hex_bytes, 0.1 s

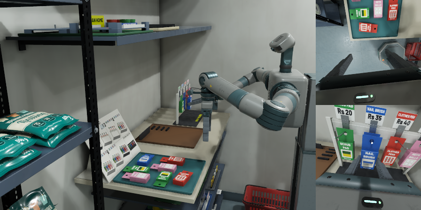R 252 645 2412, -90 33 30, 31 0 95, 57. L 225 520 1381, 0 100 0, 24 0 97, 128. Base. Camera 788, 0 26 96, 100 2 0

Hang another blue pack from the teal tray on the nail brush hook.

7F680281480080080092B800800800800800800000800800800
